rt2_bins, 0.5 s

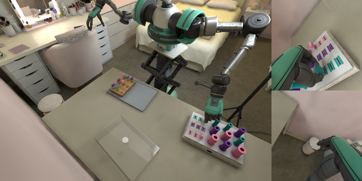R 382 -404 307, 0 0 -100, 100 0 0, 96, tips 15 -12 123, 21 106 124, 4 106 125, -13 107 122, -28 104 102. L 280 584 74, -5 20 -98, -93 -35 -3, 11, tips 15 -28 124, 15 -63 125, 7 -45 62, -10 -43 55, -22 -42 51. Base. Camera 823 643 719, -42 -54 -73, -78 63 -2

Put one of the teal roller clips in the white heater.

0 128 128 128 128 128 128 0 128 128 128 128 128 128 128 128 128 128 128 128 128 128 128 128 128 134 128 128 128 220 127 142 131 126 115 131 128 128 128 128 128 128 128 128 128 128 128 128
